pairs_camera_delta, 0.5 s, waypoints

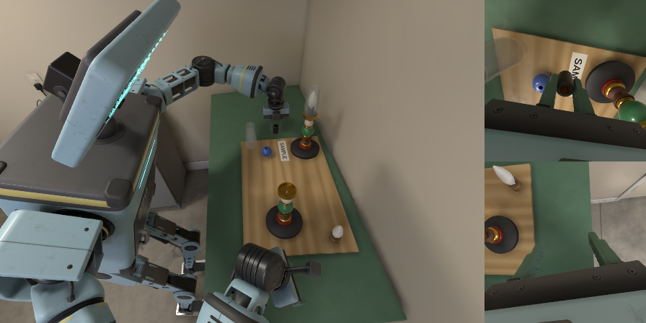R 130 305 581, 47 52 71, 20 72 -66, 76. L 158 -160 1090, 10 67 74, 100 -4 -9, 25. Base. Camera 1598, -8 -67 -74

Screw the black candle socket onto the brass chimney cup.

R: position x=+0 y=+0 z=+0 | L: position x=-9 y=+15 z=-117 rotation rx=-0.1 ry=+1.7 rz=+2.5 grip=-8 | base forward=+0 left=+0 turn_left=+0.0
